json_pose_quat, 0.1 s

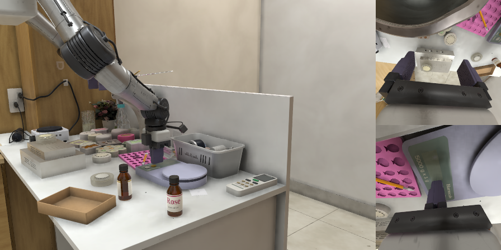R 365 -361 46, 0 0 -100, 0 -100 0, 0. L 308 -40 279, 0 0 -100, 0 -100 0, 94. Camera -186 -1260 364, 60 78 -19, 79 -61 -2
{"right": {"position": [0.365, -0.361, 0.046], "rotation": [0.001, 1.000, 0.000, 0.001], "gripper": 0.000}, "left": {"position": [0.308, -0.040, 0.279], "rotation": [0.000, 1.000, 0.000, 0.000], "gripper": 0.094}}

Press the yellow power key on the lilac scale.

{"right": {"position": [0.363, -0.363, 0.041]}}
